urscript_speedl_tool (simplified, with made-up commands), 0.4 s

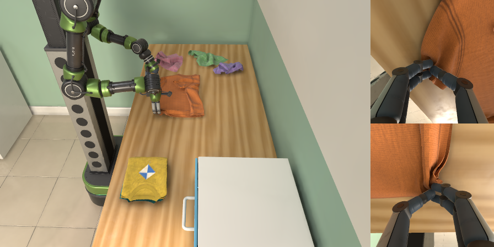R -161 968 1160, 1 100 0, 4 0 -100, 0, tips 0 -3 141, 12 7 146, -12 2 143. L -203 968 1420, 0 100 0, 84 0 -54, 0, tips 0 4 141, 12 -7 145, -12 -7 144. Base. Camera 1765, -1 67 74, 100 1 0

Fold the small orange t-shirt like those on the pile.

right: speedl(in_tool([0.009, 0.000, -0.018, 0.00, -0.10, 0.01]), a=5)
right: rq_move(255)
right: set_thumb([0.000, 0.000, 0.000])
right: set_index([0.000, 0.000, 0.000])
right: set_middle([0.000, 0.000, 0.000])
left: speedl(in_tool([0.009, 0.012, -0.033, 0.09, -0.05, 0.00]), a=5)
left: rq_move(255)
left: set_thumb([0.000, 0.000, 0.000])
left: set_index([0.000, 0.000, 0.000])
left: set_middle([0.000, 0.000, 0.000])
set_base([0.000, 0.000, 0.000])
